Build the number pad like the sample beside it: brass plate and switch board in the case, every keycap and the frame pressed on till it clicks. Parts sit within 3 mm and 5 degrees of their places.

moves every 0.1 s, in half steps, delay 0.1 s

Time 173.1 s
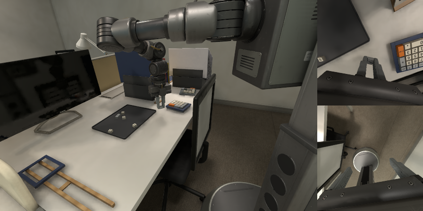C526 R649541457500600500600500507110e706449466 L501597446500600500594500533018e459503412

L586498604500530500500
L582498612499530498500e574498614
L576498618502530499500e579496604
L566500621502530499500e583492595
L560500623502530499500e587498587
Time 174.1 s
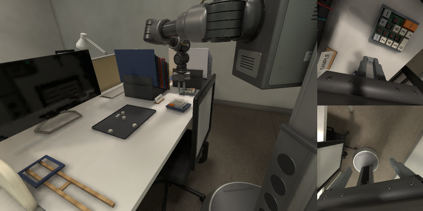C526 R649541458500600500600500507110e706449466 L535597502500600499598500483018e499503461

L514508576500516500500
L506510548500510500500
L504508528503506501500
L500504514503504501500
hold
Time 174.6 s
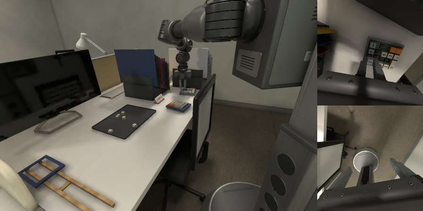C526 R649541458500600500600500507110e706449466 L539599519500600500595500470018e515504469

hold
hold
hold
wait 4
L499504498
L501508497
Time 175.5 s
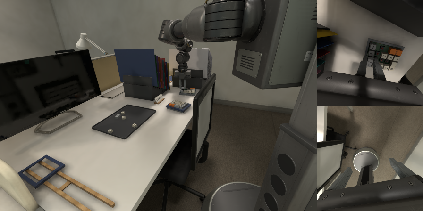C526 R649541457500600500600500507110e706449466 L539599519500600500595500469018e515505469

L501510497
L499512498
L499510498
L500510500
hold
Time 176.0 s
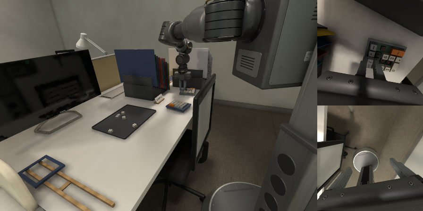C526 R649541457500600500600500507110e706449466 L539602519500600500595500469018e515506469

hold
hold
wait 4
L500500500500500500505
hold
hold
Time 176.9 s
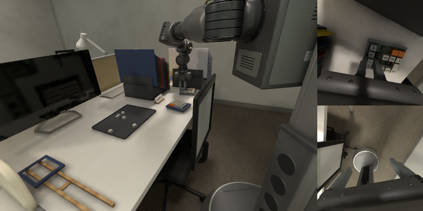C526 R649541457500600500600500507110e706449466 L539602519500600500595500469023e516507469

hold
L500494500
L500484500
L500480500
hold
hold
